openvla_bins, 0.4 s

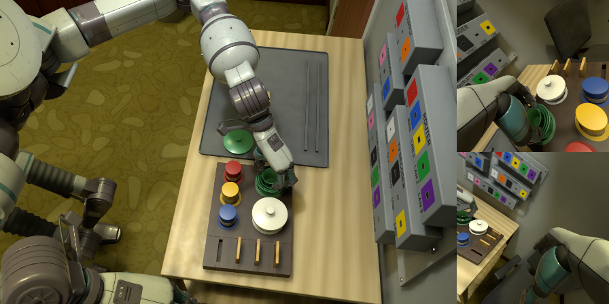R -131 277 702, 1 54 84, 99 10 -7, 119, tips 21 -14 152, 30 130 154, 6 130 155. L 120 68 1109, 0 54 84, -71 -60 38, 44, tips 22 -23 153, 34 -86 154, 9 -89 154. Base. Camera 1060, -1 -54 -84

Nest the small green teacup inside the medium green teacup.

128 128 128 128 128 128 255 128 128 128 128 128 128 128 128 128 128 128 128 128 128 128 134 127 138 129 127 122 128 128 122 129 128 128 128
